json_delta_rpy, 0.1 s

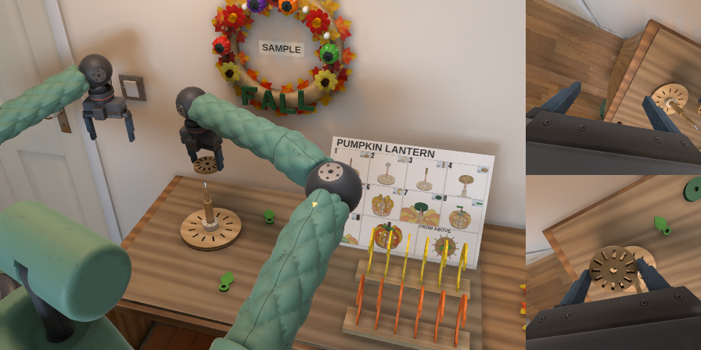R 749 311 199, 14 2 -99, 11 -99 0, 81. L 639 574 265, 0 0 -100, 42 -91 0, 110. Camera -173 -580 1022, 66 49 -57, 57 -82 -5

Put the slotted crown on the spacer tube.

{"right": {"position": {"x": -16.4, "y": -11.3, "z": 4.6}, "rotation": {"roll": -0.4, "pitch": 0.1, "yaw": -1.1}, "grip": 0.65}, "left": {"position": {"x": 0.0, "y": -0.1, "z": 0.0}}}
